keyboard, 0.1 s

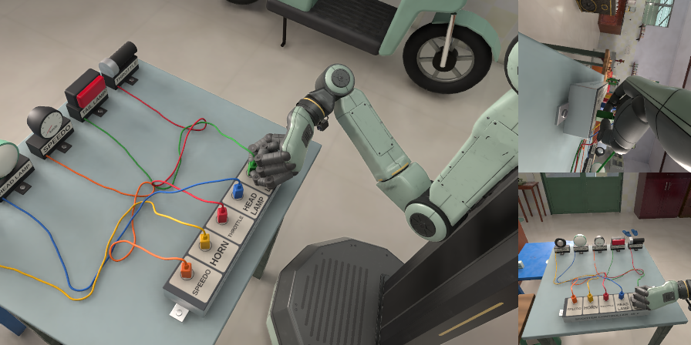R 74 763 518, -86 48 -17, 14 -11 -98, 3, tips 19 40 128, 24 70 132, 8 53 76, -14 51 68. Base. Camera 827, 10 83 55, 99 -13 0

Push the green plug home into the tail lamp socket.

> f2 x3
